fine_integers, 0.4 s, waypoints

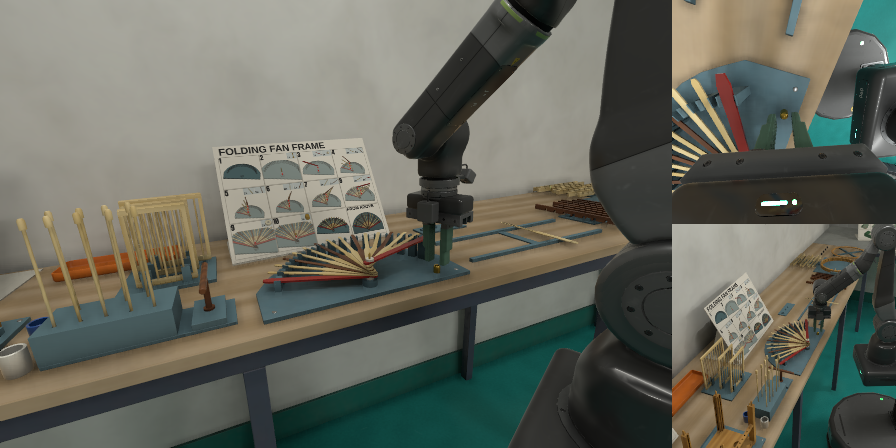R 371 -101 33, 0 0 -100, -100 7 0, 21. Base. Camera 97 425 266, 70 -67 -27, -70 -71 -6
37117,-10089,3328,21438,-22903,0,2117,0,0,0

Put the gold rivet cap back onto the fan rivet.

37079,-10012,1630,21435,-22903,3,2117,3,1,1
